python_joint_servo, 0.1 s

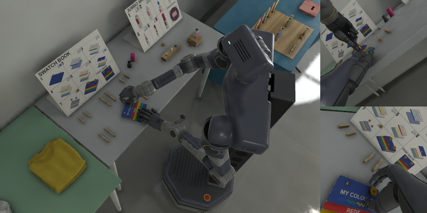R joints 27 40 -78 85 5 -77 67, 535 -83 833, 1 0 -100, 98 -22 1, 34, tips 15 22 124, 24 71 125, 7 71 125, -10 41 63, -22 40 57. L joints -10 -16 -25 93 -27 -23 23, 374 -28 758, 30 -14 -94, -84 43 -33, 31, tips 55 -104 74, 27 -144 96, 5 -156 99, -18 -146 94, -40 -123 85. Torso joints 619. Base. Camera 229 691 2226, 8 -49 -87, -97 -23 5
right.servo_j([0.467, 0.696, -1.370, 1.476, 0.086, -1.339, 1.165])
right.gripper.move(0.034)
right.move_thumb(0.015, 0.022, 0.124)
right.move_index(0.024, 0.071, 0.125)
right.move_middle(0.007, 0.071, 0.125)
right.move_ring(-0.010, 0.041, 0.063)
right.move_little(-0.022, 0.040, 0.057)
left.servo_j([-0.174, -0.287, -0.441, 1.623, -0.471, -0.406, 0.403])
left.gripper.move(0.031)
left.move_thumb(0.055, -0.104, 0.074)
left.move_index(0.027, -0.144, 0.096)
left.move_middle(0.005, -0.156, 0.099)
left.move_ring(-0.018, -0.146, 0.094)
left.move_little(-0.040, -0.123, 0.085)
torso.move(0.619)
base.move(0.000, 0.000, 0.000)

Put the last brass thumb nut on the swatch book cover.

right.servo_j([0.462, 0.716, -1.345, 1.495, 0.116, -1.380, 1.147])
right.gripper.move(0.033)
right.move_index(0.023, 0.070, 0.126)
right.move_ring(-0.010, 0.041, 0.065)
right.move_little(-0.021, 0.039, 0.058)
left.servo_j([-0.190, -0.256, -0.436, 1.600, -0.409, -0.502, 0.384])
left.gripper.move(0.016)
left.move_index(0.027, -0.143, 0.097)
left.move_middle(0.001, -0.125, 0.124)
left.move_ring(-0.017, -0.145, 0.097)
